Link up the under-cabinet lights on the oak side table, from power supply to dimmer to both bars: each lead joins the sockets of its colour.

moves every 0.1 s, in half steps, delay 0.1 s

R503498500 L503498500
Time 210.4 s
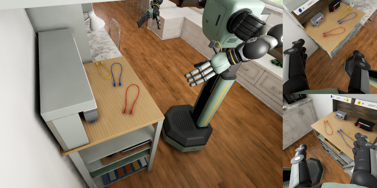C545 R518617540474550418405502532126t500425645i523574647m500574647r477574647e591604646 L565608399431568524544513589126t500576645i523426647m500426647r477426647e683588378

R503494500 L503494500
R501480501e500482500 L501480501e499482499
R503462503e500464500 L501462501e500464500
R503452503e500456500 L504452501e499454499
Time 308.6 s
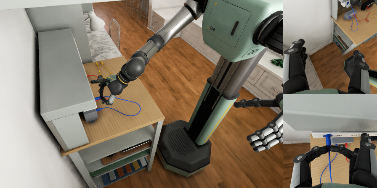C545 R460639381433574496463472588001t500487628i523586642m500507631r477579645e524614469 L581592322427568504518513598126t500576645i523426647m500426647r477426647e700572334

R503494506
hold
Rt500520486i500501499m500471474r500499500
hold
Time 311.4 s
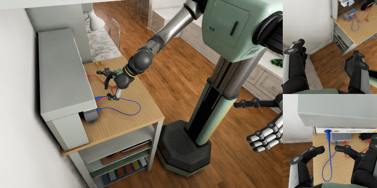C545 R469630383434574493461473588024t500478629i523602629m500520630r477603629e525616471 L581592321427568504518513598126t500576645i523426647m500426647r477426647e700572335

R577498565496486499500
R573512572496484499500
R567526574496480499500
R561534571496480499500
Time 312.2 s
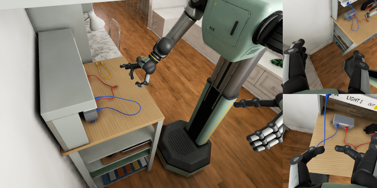C545 R499638410441575471438480576024t500478629i523602629m500520630r477603629e547638503 L581592322427568504518513598126t500576645i523426647m500426647r477426647e700572335

R553558566496482496500e591514593
R552560561496484496500e585500593
R552562561497484497500
R550562557499486499500
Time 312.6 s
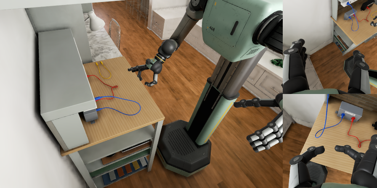C545 R511650423448576461428485567024t500478629i523602629m500520630r477603629e566641525 L582592322427568504518513598126t500576645i523426647m500426647r477426647e700572334

R545554549497490500500e452426617
R533546543499494499500e425420595
R524534530
R517522520
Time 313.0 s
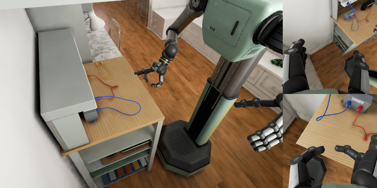C545 R520662434452576456422486561024t500478629i523602629m500520630r477603629e561628549 L582592322427568504518513598126t500576645i523426647m500426647r477426647e700572334

R513512513
R508504506
R506500503
R500500503
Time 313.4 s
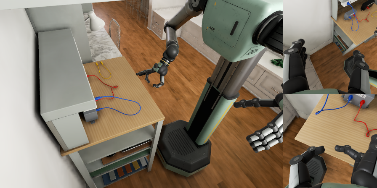C545 R523666437452576456422486561024t500478629i523602629m500520630r477603629e559624552 L582592322427568504518513598126t500576645i523426647m500426647r477426647e700572334

hold
hold
hold
B501495498
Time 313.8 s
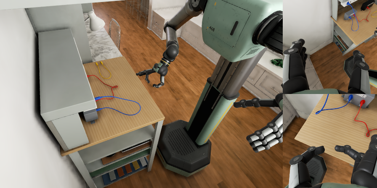C545 R523666437452576456422486561024t500478629i523602629m500520630r477603629e559624552 L581592322427568504518513598126t500576645i523426647m500426647r477426647e700572334

B502486494
B503476489
B504466484
B506457481
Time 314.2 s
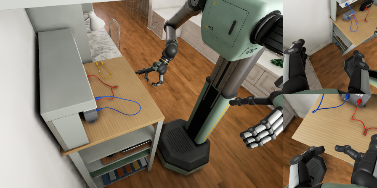C545 R520666442451576457423486562024t500478629i523602629m500520630r477603629e558624558 L577593326427568506519512597126t500576645i523426647m500426647r477426647e695572338

B507451478
B507445475
B507440472
B508435470
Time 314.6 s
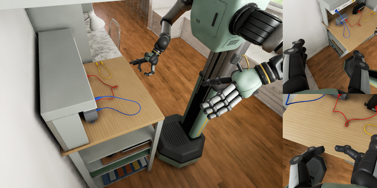C545 R508666469449576460428486568024t500478629i523602629m500520630r477603629e554624581 L557592349428568510526513596126t500576645i523426647m500426647r477426647e676572351

B508435470
B508433469
B508434470
B508436471
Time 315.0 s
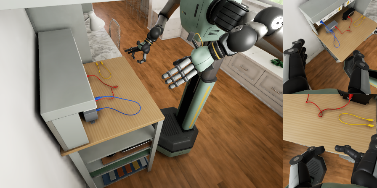C545 R495666505445576465434486574024t500478629i523602629m500520630r477603629e551624612 L533592381429568517535513593126t500576645i523426647m500426647r477426647e652572373

B507440473
B507445475
B506453478
B505460481
